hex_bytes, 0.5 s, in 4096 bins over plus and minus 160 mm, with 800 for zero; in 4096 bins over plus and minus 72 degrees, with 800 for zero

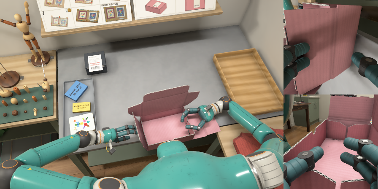R 224 1083 492, -89 7 -45, -45 -10 89, 25, tips 0 -19 143, 12 26 146, -12 21 146. L -47 1058 423, 84 47 28, -45 88 -11, 59, tips 0 39 145, 12 -37 146, -12 -38 146. Base. Camera 1944, 0 85 52, 100 -1 0

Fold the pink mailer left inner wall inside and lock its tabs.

800800800800800800B778008008008008008008008008007D37828577CE80288A86F8008008008007ED80B800800800800800800
